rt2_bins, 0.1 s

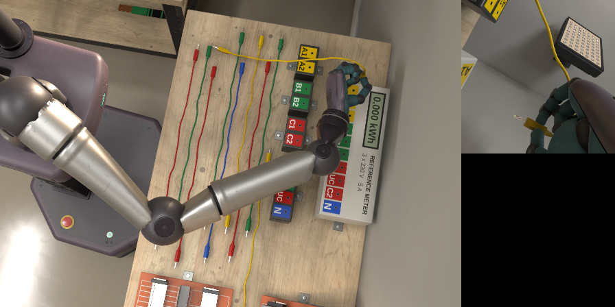R 692 317 205, 66 73 -18, -74 67 -1, 0, tips 18 37 106, 19 56 108, 6 45 62, -10 42 56, -22 42 51. Base. Camera 540 -175 1435, -7 19 -98, 96 28 -2

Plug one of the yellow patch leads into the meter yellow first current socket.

0 128 128 129 128 128 128 254 128 128 128 128 128 128 128 128 128 128 128 128 128 128 128 128 128 128
